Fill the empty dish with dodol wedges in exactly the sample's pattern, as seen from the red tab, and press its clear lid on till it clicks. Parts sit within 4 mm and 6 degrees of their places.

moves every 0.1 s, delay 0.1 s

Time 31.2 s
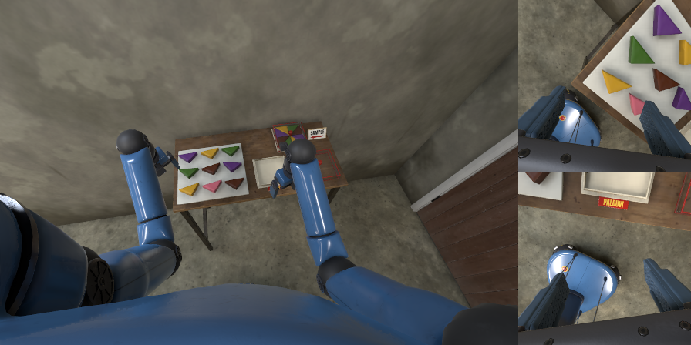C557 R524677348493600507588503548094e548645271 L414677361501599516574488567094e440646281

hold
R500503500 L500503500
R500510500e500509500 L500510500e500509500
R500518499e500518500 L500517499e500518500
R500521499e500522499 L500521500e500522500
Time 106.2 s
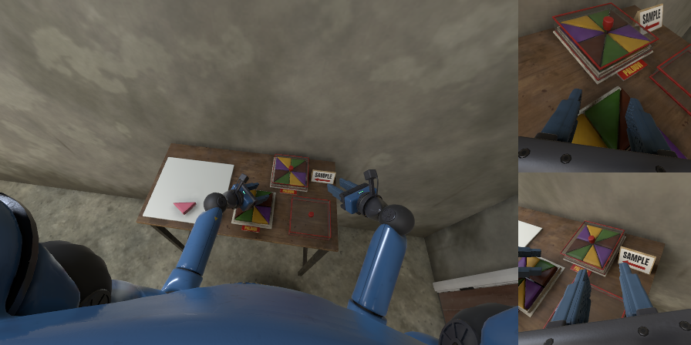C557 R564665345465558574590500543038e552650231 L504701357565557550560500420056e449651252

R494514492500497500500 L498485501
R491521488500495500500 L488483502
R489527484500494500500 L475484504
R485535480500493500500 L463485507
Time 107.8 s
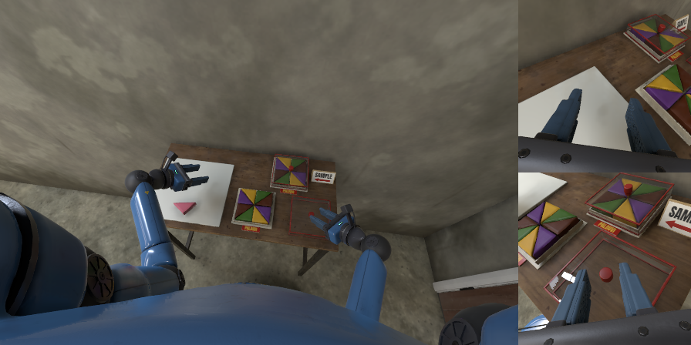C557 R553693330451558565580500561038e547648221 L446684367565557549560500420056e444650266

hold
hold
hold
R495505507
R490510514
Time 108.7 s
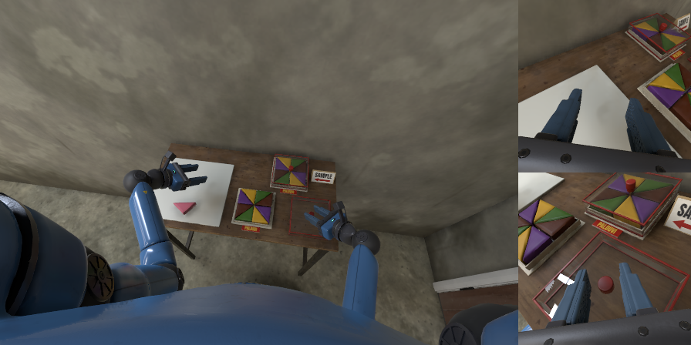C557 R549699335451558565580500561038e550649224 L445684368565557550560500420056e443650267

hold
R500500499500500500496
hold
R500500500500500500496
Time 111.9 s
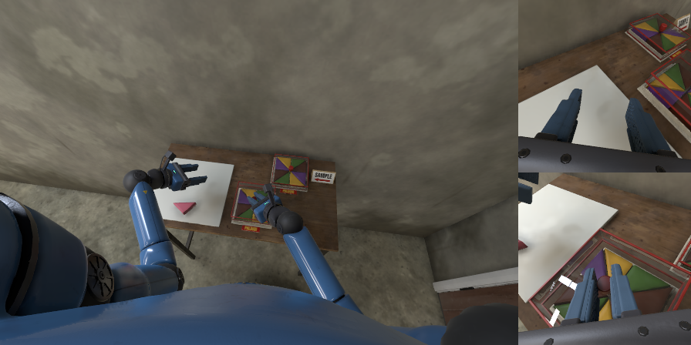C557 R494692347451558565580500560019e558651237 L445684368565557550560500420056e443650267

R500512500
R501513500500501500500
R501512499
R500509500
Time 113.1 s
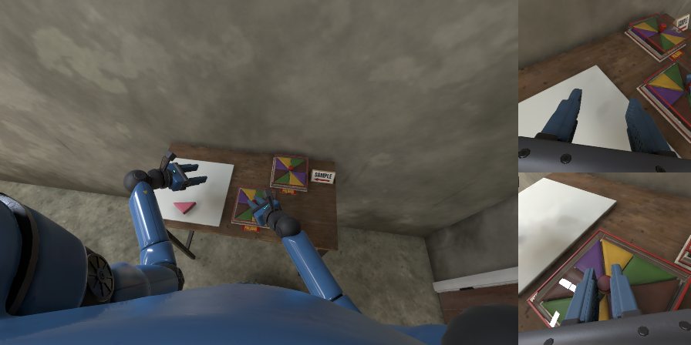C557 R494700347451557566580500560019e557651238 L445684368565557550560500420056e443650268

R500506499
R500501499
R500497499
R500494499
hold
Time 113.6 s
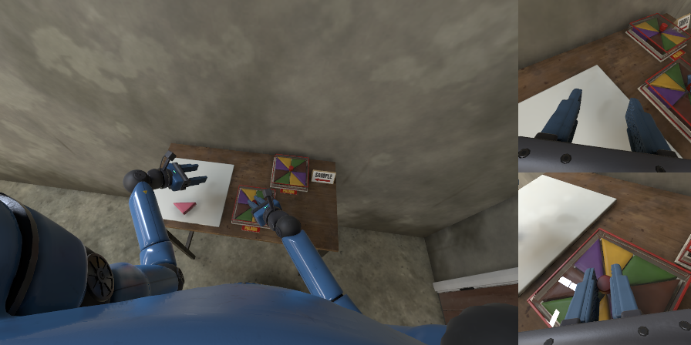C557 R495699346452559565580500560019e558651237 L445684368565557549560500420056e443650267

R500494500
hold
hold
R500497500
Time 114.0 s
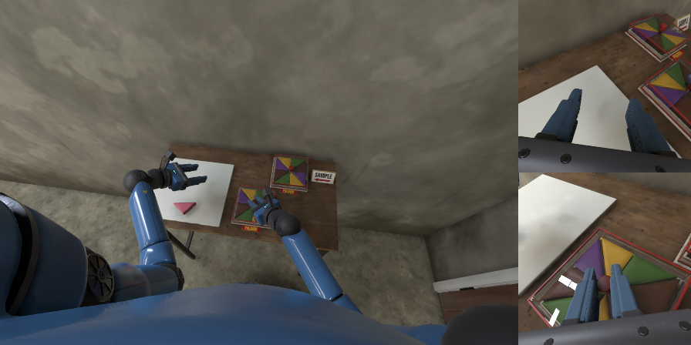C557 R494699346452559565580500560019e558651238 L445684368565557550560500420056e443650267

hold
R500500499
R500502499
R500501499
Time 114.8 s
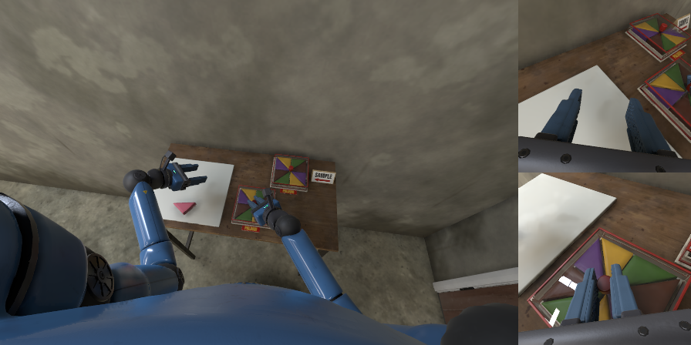C557 R494699347452559565580500560024e558651238 L445684368565557550560500420056e443650267

R501502498
hold
R501500500
R500494500
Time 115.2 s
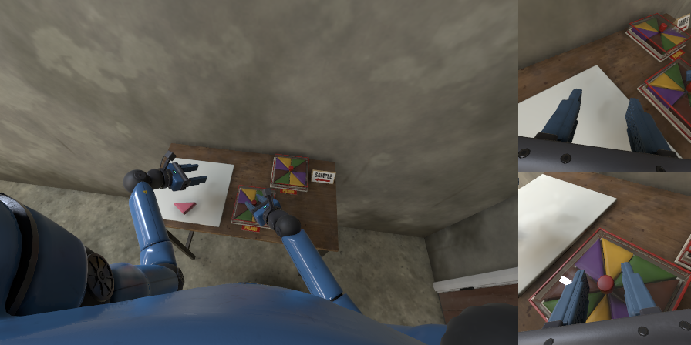C557 R494699347452559565580500560042e558651238 L445684368565557550560500420056e443650267

R501488499500500500510
R504482497
R509476495500500500520
R516473492
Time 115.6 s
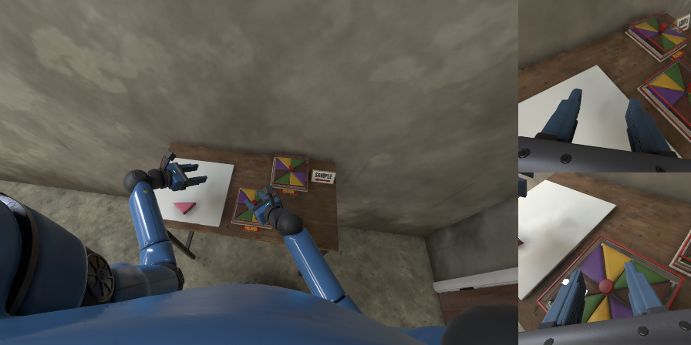C557 R496693346452559565580500560058e558651236 L445684368565557550560500420056e443650267

R522471489500500500510
R524470487
R524471487500500500510
R521476489
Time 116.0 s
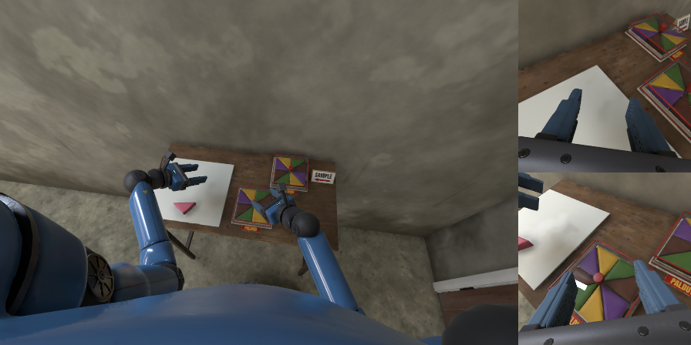C557 R505680341452559565580500560079e561650229 L445684368565557550560500420056e443650267

R517481491500500500510
R512487493
R508492496
hold
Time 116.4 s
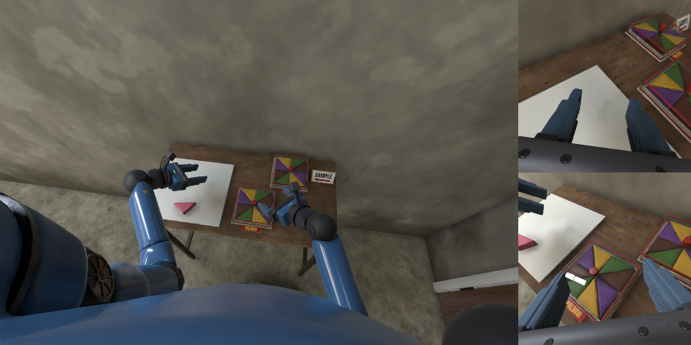C557 R512672337452559565580500560092e561649223 L445684368565557550560500420056e443650267

R501499500
hold
hold
hold
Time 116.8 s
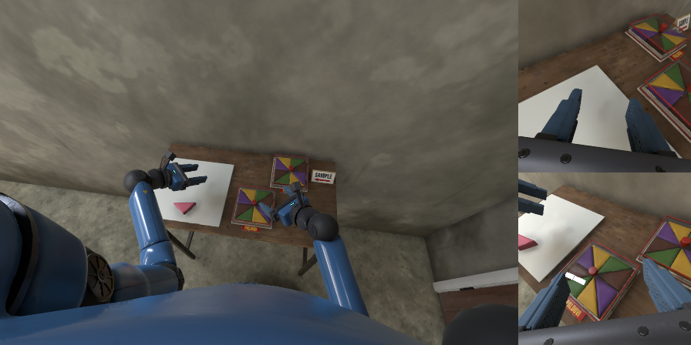C557 R513672337452559565580500560092e561649222 L445684368565557550560500420056e443650267

hold
hold
hold
hold
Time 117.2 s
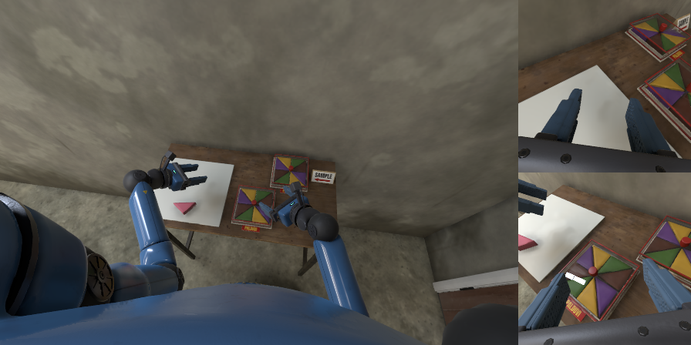C557 R513672337452559565580500560092e561649222 L445684368565557550560500420056e443650267

done
